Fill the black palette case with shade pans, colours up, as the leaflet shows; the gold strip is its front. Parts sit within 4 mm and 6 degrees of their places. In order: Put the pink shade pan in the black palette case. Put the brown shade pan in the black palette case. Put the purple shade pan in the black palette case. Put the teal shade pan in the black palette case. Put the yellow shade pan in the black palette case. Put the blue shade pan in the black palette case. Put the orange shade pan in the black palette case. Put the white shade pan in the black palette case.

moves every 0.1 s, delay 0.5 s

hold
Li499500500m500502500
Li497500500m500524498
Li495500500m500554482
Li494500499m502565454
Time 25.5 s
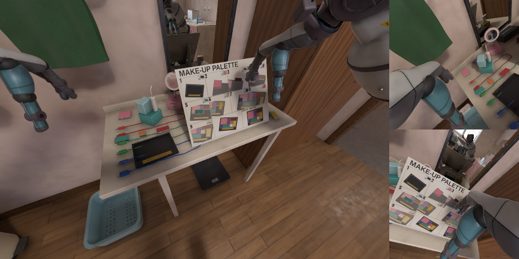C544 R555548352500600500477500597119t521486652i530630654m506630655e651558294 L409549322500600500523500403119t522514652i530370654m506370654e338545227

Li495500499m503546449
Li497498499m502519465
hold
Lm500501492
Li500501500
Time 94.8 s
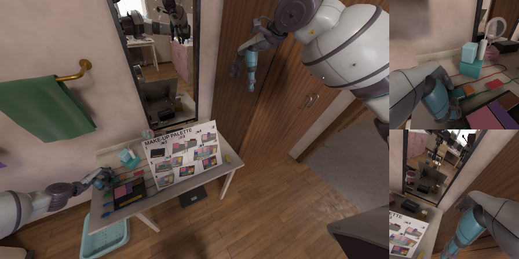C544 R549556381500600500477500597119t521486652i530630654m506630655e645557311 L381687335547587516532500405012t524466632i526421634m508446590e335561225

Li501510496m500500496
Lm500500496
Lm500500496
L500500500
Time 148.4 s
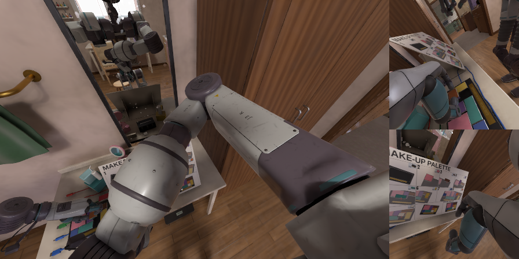C544 R467636277500600500537500593024t524527633i525589635m509554592e511554344 L381679290513599506411515456012t524465634i526421635m509444579e333553198

L503504501500502499500
L503505501500503499500
L501506500
L500506500
L499505499e499499506
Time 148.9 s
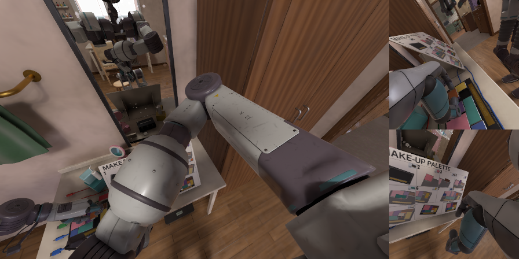C544 R467636277500600500537500593024t524527633i525589635m509554592e511554344 L381680290514599507411515456012t524465634i526421635m509444579e333553199

L497503500e499497504
L495500501e500499501
L495500501
L498504499
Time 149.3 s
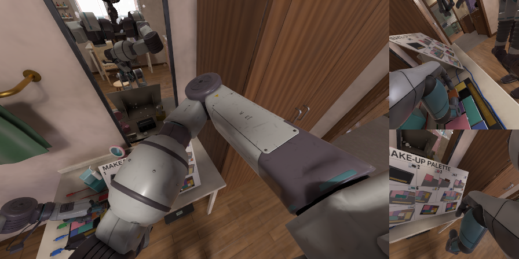C544 R467636277500600500537500593024t524527633i525589635m509554592e511554344 L382682290515599506410516459012t524465634i526421635m509444579e333555201

L500505499
hold
hold
hold
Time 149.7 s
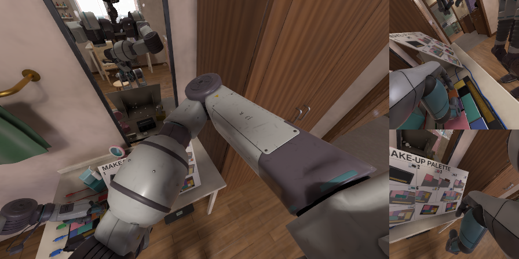C544 R467635277500600501537500593024t524527633i525589635m509554592e511554344 L381682290515599506410516459012t524465634i526421635m509444579e333554202

hold
L502502500496500506500
L504502502494500511500t501493498i502508496
L504501503496500509500t500498500i500503499
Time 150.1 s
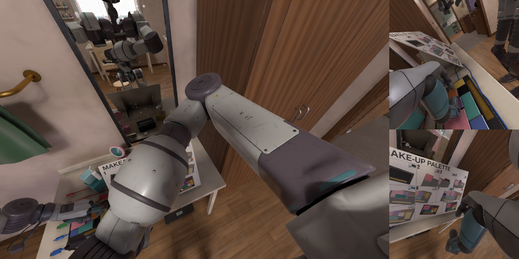C544 R467636277500600500537500593024t524527633i525589635m509554592e511554344 L381683290515599506410516459012t524464633i526421636m509444579e332555203

Lt500501500i499500500
L500500500i500499500
Lt500501500i500498500
Lt500502500i500498500
